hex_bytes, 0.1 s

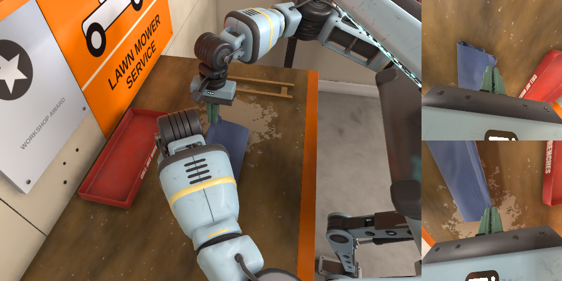R -24 583 578, -5 100 -6, -96 -4 26, 3. L -75 583 361, -1 100 9, -97 -3 26, 3. Base. Camera 1518, -4 76 65, 100 5 0

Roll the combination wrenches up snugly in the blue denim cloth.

7F58698A97E07FD7FCF2880786889F7CD7FD805F35800800800
